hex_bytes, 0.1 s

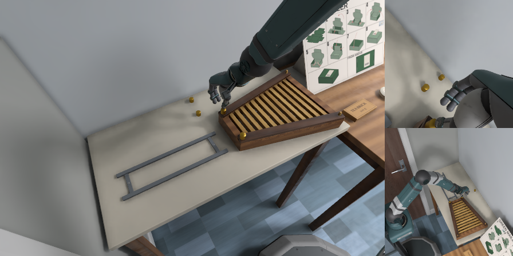R 48 508 516, 1 100 -1, -56 1 83, 20, tips 14 29 124, 24 64 126, 6 64 125. Base. Camera 594, -7 78 63, 100 9 0

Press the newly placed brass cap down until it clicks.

80180279A800800800C168007F4800800800800800800800800800800
